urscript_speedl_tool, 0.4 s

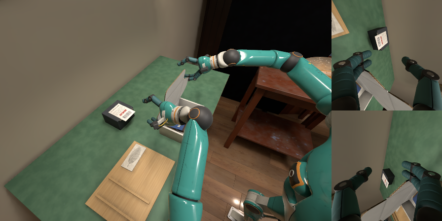R 103 428 696, -85 46 26, 48 88 0, 68, tips 0 -43 146, 12 41 146, -12 43 146. L -58 434 404, -69 47 55, -28 -87 41, 68, tips 0 43 146, 12 -41 147, -12 -43 147. Base. Camera 641, 2 73 69, 100 -2 0

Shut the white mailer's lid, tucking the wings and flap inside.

speedl(in_tool([-0.062, 0.022, -0.046, -0.09, -0.29, 0.35]), a=5) # right
rq_move(119) # right
set_thumb([0.000, 0.000, 0.000]) # right
set_index([0.000, 0.000, 0.000]) # right
set_middle([0.000, 0.000, 0.000]) # right
speedl(in_tool([-0.061, -0.024, -0.046, 0.07, -0.31, -0.36]), a=5) # left
rq_move(119) # left
set_thumb([0.000, 0.000, 0.000]) # left
set_index([0.000, 0.000, 0.000]) # left
set_middle([0.000, 0.000, 0.000]) # left
set_base([0.000, 0.000, 0.000])
